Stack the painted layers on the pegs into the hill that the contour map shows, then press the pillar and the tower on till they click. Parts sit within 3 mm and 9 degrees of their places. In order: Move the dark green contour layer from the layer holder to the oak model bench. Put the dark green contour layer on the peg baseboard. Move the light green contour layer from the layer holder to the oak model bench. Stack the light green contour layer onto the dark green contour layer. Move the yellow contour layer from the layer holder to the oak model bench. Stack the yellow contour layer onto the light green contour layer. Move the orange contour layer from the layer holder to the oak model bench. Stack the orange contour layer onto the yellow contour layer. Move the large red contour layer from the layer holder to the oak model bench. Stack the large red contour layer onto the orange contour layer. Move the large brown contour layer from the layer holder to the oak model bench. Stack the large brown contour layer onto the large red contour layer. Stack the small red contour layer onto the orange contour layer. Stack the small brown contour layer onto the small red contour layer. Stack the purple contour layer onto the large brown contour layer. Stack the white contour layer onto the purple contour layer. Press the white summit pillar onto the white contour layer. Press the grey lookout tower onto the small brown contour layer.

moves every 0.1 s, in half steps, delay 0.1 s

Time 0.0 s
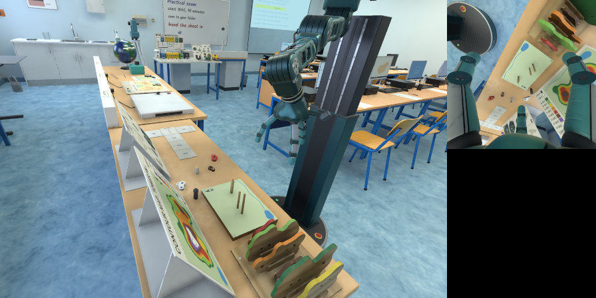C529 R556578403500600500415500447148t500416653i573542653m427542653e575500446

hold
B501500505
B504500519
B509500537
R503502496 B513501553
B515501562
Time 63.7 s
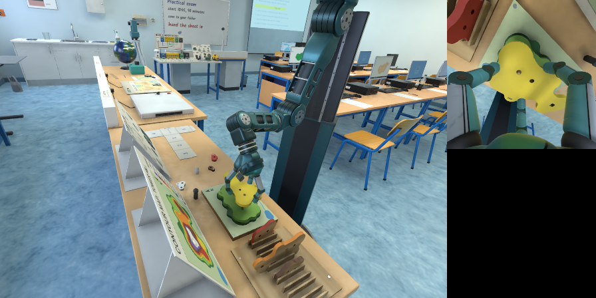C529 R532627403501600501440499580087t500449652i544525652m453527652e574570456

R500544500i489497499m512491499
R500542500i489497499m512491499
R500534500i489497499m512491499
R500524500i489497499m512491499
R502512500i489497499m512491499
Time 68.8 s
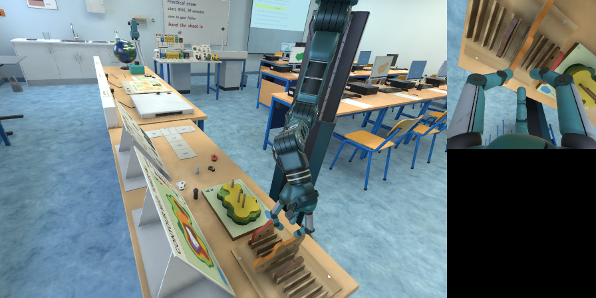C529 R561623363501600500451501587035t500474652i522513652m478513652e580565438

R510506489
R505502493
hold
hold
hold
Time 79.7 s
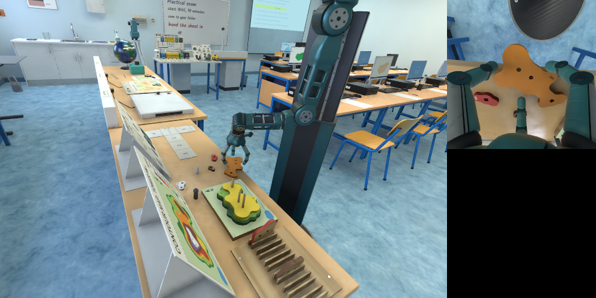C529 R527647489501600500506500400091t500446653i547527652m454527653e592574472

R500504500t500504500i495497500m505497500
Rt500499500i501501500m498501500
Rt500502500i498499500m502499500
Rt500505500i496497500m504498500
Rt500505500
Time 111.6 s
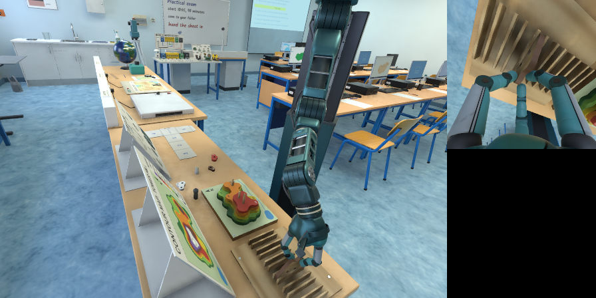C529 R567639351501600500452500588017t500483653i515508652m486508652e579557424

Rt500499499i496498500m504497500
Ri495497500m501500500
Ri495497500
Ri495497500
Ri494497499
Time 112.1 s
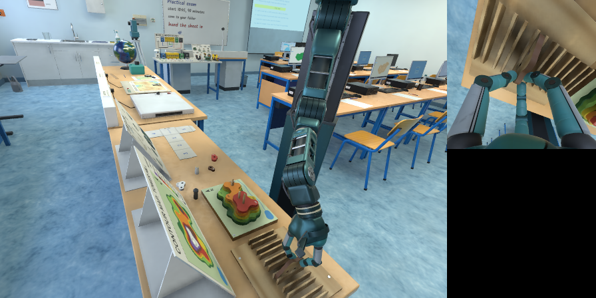C529 R567639351501600500452500588013t500481653i510506653m488507653e579557424

Rt500511495i488493492m512493493
Rt500521489i478487482m524486483
R500500500t500529483i471483473m531482475
Ri473484476m525485480
Ri474484477m525485478
Rt500527484i474484477
Ri474484477
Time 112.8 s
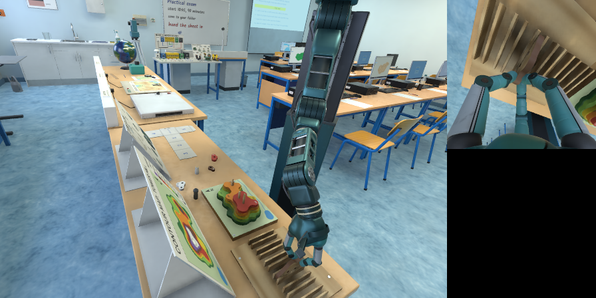C529 R567639351501600500452500588004t500483652i505503651m494503649e579557424

Ri475484478m525485479
R500494500
R500470500i475484478
R501446508503496504500i475484478
R507446537509480521500i475484478
R511460570515462540500i475484478
R517480599521452553500i475484478
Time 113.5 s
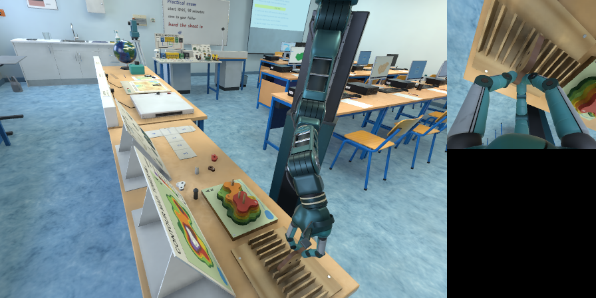C529 R567630354494600503447495585003t500483652i505503651m494503649e582561429

R519498617525450556500i476483478
R517514629527450556500i476483479
R515524633525450554500i476483479
R512532635525450552500i476483479
R509538634526452548500i473484476
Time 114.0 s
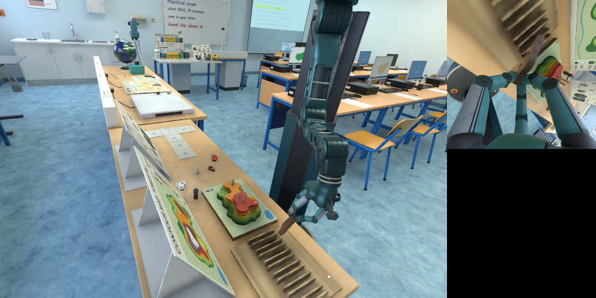C529 R570630385445583507430449550003t500483652i505503651m494503649e595573456

R504540626525452544500
R501542613523452539500
R496542594522456533500
R494540578520462529500
R492534559517470522500
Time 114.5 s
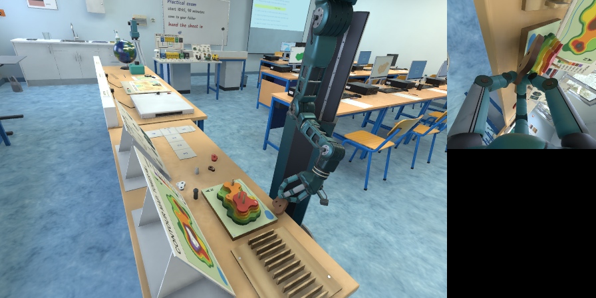C529 R569639416417555490444417506003t500483652i505503651m494503649e594573485

R494528544512476516500
R503526525507488507500
R509524511
R510520501
R506520501500500498500
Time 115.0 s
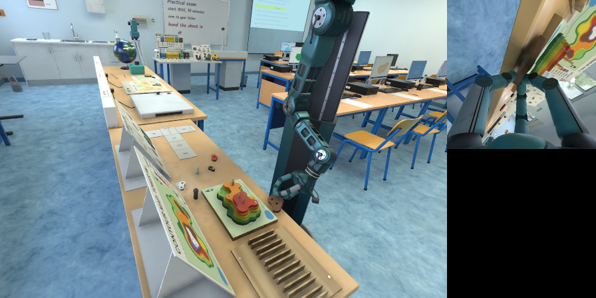C529 R569646426413545479456411489004t500482653i505503651m495503649e590572489

R504516501
hold
hold
R500508500
Rt500525487i476486481m521488484
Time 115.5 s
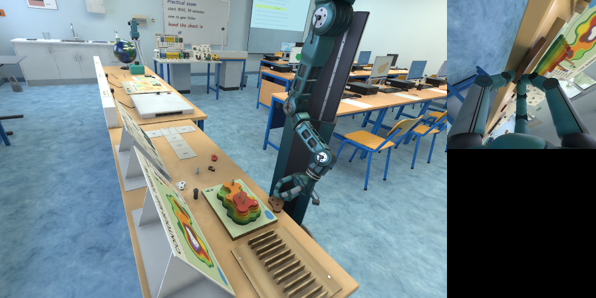C529 R569648426413543479458410490005t500480654i505503650m495503649e590573488

Rt500511496i491495495m506497497
Rt500472505i531518508m465520510
Rt500442500i561535504m439535506
Rt500439497i566538501m443533504
Rt500465495i543525495m464521496
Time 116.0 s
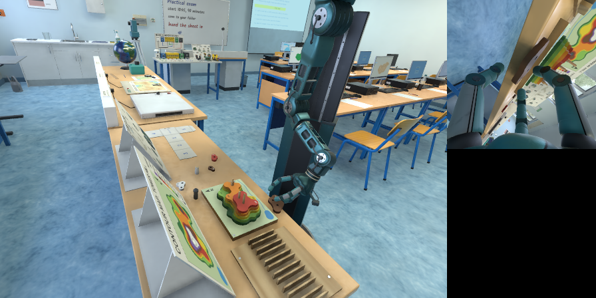C529 R569649426413545479456411489088t500441659i542524659m457525659e590573488

Rt500485496i520511494m480512494
Rt500497499
Rt500497499
Rt500498499
hold
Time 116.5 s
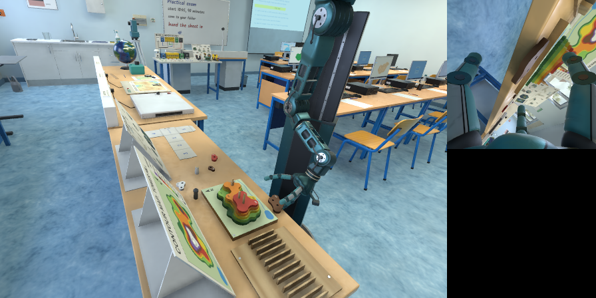C529 R570649426413546479456411489148t500417653i573542652m427542653e590573488

R502500500
R508496501500502498500
R514490502499504496500
R514488500497508492500
R508490497498512488500t500504500i497498500m502499500
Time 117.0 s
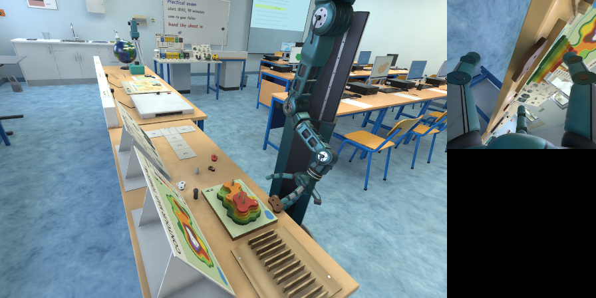C529 R572648426414548481453412491148t500416652i573542652m427542653e590573488

R503492494496518483500t500509500i492496500m507496500
R501490492494520481500t500513500i489494500m510494500
R501490492495522479500t500511500i490494500m509495500
R501490492495522477500t500507500i490494500m509495500
R499488492493524475500t500505500i490494500m509495500
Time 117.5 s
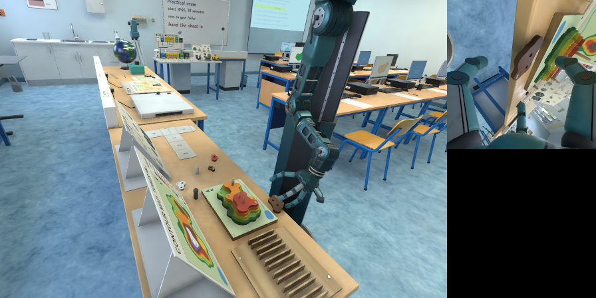C529 R573646425421561494438421504125t500430653i561535653m438536653e592573489

R499488492493526475500t500504500i490494500m509495500
R497490492493526475500t500506500i490494500m509495500
R497490492491524475500t500507500i490494500m509495500
R497490492491524475500t500508500i490494500m509495500
R495490493491524475500t500508500i496498500m510495500
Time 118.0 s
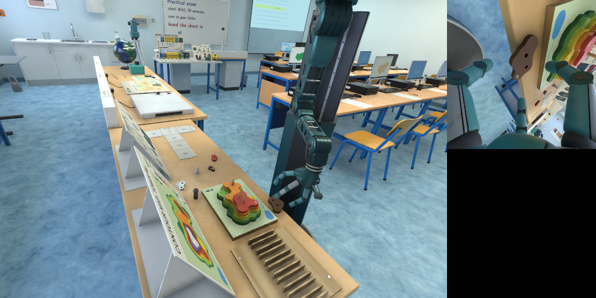C529 R573643423438579505424439525098t500438653i546527653m451528653e597573489

R495490493491524475500t500508500i496498500m504498500
R493492495491524475500t500508500m504498500
R491494495489524474500t500508500
R492496497489524474500t500504499i490494498m511494498
R492496497491524477500t500501500i499500500m501499500
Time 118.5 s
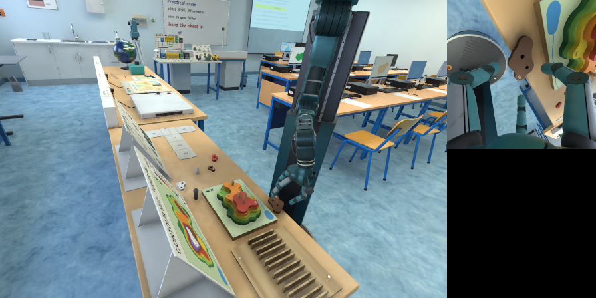C529 R572641422461592509420462547080t500451653i541524653m458524653e601573487

R490496497491522479500t500505499i496498499m505497499
R490498497490520481500t500502501i504503501m496502501
R492500497492518481500t500501500m497502500
R492502499492518481500
R492502501492516483500
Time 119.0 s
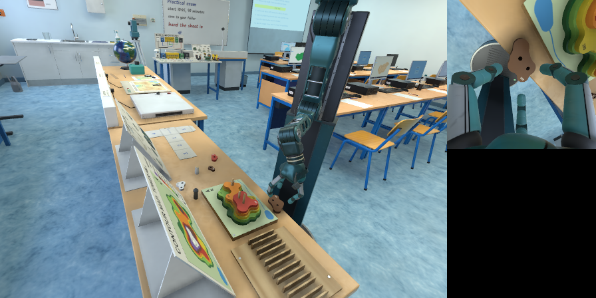C529 R570641421482598507425482564076t500453653i540523653m460523653e604573483

R494502501494514485500
R494500499494514487500
R496502499495512489500
R496502499495510489500
R496500499495510491500
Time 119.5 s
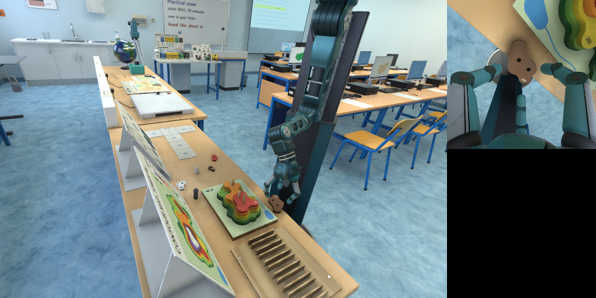C529 R569641421496600502433495574077t500453652i540523653m459524652e604574481

R496500499497508494500
R498502502499504496500
hold
R500500500
hold
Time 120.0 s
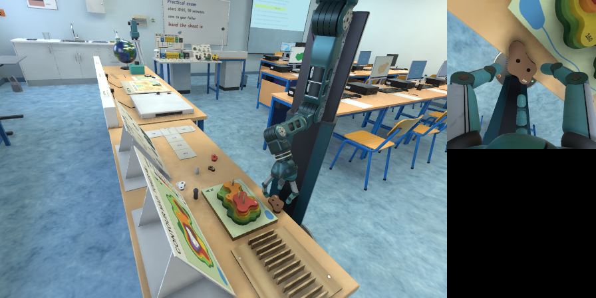C529 R568642421500600500436500577077t500453652i540523653m459524652e604574480

R500502500
R500518500
R500534500500498500500t500503500i497499500m502499500
R500538498t500502500m503498500
R500530498t500506500i493496499m508496499
R500516500t500501500i499500500m501500500
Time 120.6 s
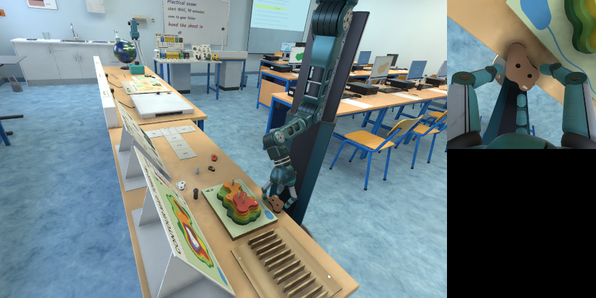C529 R569648421500600500436500577073t500455652i538522653m461523652e603574479

Rt500504499i495497499m504498499
Rt500499500i501501500m499501500
R500502500t500502500i498499500m502499500
R500502500t500504501i497498501m504498501
hold
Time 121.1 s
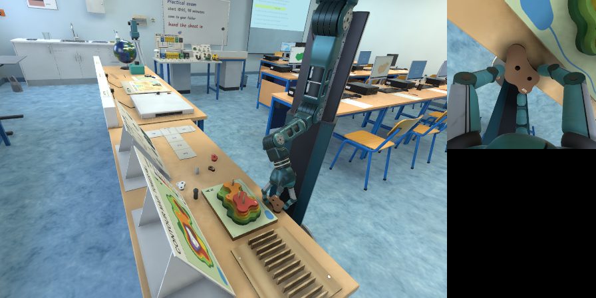C529 R568649421500600500436500576066t500458652i535520652m464521652e603574478

Rt500505500m504498500
Rt500502499i498499499m502499499
Rt500505498i494496498m506496498
Rt500507498i490494497m509495497
Ri490494498m508496498
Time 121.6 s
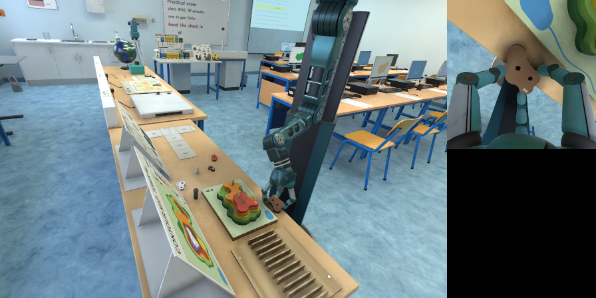C529 R568649421500600500436500576061t500462652i535520652m467519652e603574478

Ri491495498
Rt500505499m506497499
Rm506497499
R500498500m506498499
R494474497500498498500
R485444490i490494498m506498499
R468418480498494498500m506498499
